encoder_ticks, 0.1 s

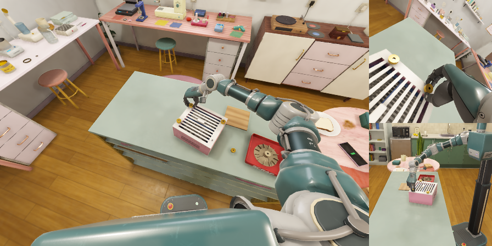R joints 61 37 -76 73 89 -46 -34, 619 -89 134, 0 1 -100, 50 86 1, 19, tips 13 28 124, 24 62 125, 6 61 125, -10 42 58, -22 41 52. Torso joints 832. Base. Head -5 58. Camera 123 -10 738, 53 -4 -85, -9 -100 0
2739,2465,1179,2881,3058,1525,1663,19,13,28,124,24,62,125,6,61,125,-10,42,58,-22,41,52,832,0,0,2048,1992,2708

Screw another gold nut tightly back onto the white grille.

2702,2489,1200,2976,2800,1559,2048,4,15,35,123,23,60,125,6,57,124,-11,42,58,-21,41,52,832,0,0,2048,1993,2706
